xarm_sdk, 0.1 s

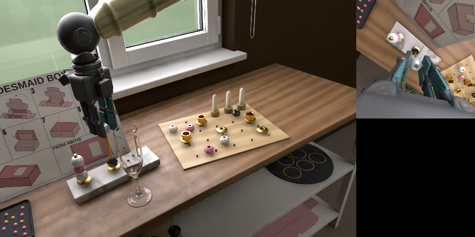R 761 120 929, 0 0 -100, 12 -99 0, 27. Camera 207 423 1286, 59 -62 -51, -75 -65 -8
arm.set_servo_cartesian([760.6, 119.6, 929.5, -180.0, 0.0, 6.9])
arm.set_gripper_position(205)

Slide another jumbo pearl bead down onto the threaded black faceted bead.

arm.set_servo_cartesian([760.3, 119.8, 922.5, -180.0, 0.0, 6.9])
arm.set_gripper_position(113)
